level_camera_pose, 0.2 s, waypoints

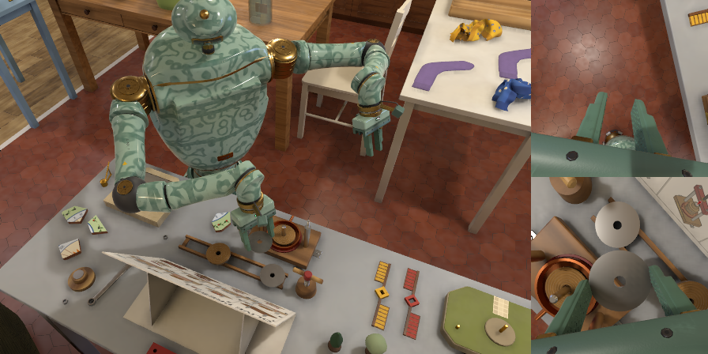R -25 910 607, 15 97 -21, -82 0 -58, 68. L 323 806 860, 22 94 -27, -78 0 -62, 30. Base. Camera 1008, -1 73 68, 100 1 0
R494728402515597479418500442068 L581702465522594473422500438030 B500500500

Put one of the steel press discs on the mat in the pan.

R502724408518597481429500430059 L581701465521594473421499438030
